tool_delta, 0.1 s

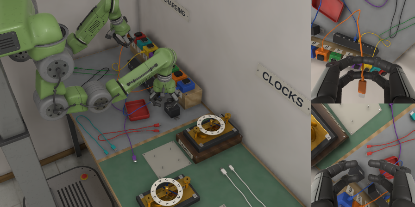R 31 1021 1104, -1 100 1, -100 -1 9, 21, tips 18 -18 131, 18 18 131, -18 18 130, -18 -18 130. L -147 900 1415, 20 95 25, -77 0 63, 0, tips 19 5 130, 18 -5 132, -18 -5 129, -18 5 129. Base. Camera 1966, 0 68 74, 100 1 0

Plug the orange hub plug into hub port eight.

R500500500500500500500t500500500i500500500m500500500r500500500 L502455462506494518500t500476478i500534463m500531470r500470471 B500500500
